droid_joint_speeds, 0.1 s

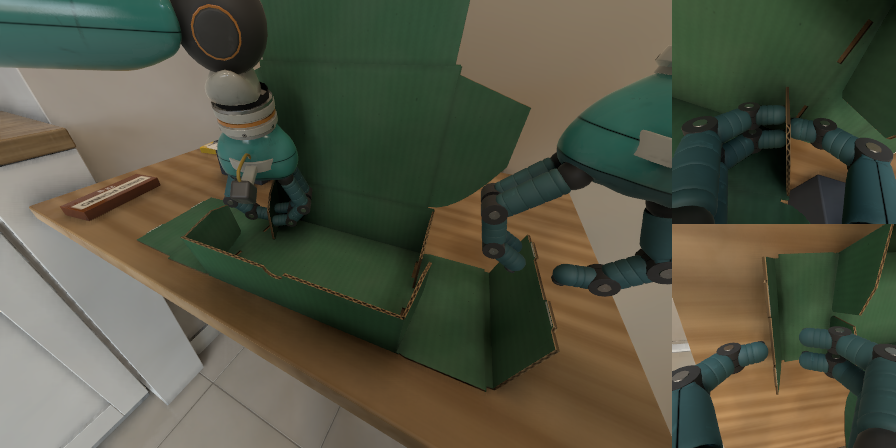R joints 84 62 -79 122 82 -67 1, 386 -115 79, 4 20 -98, 21 96 20, 26, tips 0 -22 130, 12 21 131, -12 21 131. L joints 66 51 -63 106 58 -84 -13, 487 171 27, 24 4 -97, -17 99 -1, 0, tips 0 11 129, 12 -5 130, -12 -4 129. Torso joints 472. Base. Head 12 35. Camera 193 18 240, 80 17 -57, 21 -98 0

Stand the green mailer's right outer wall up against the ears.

[-0.12, -0.01, -0.06, -0.01, -0.14, 0.07, -0.01, 0.79, 0.000, 0.001, -0.014, 0.000, 0.000, 0.000, 0.000, 0.000, 0.000, 0.00, 0.00, 0.00, 0.00, 0.00, 0.00, 0.00, 1.00, 0.000, 0.000, 0.000, 0.000, 0.000, 0.000, 0.000, 0.000, 0.000, 0.000, 0.000, 0.000, 0.00, 0.00, 0.00]
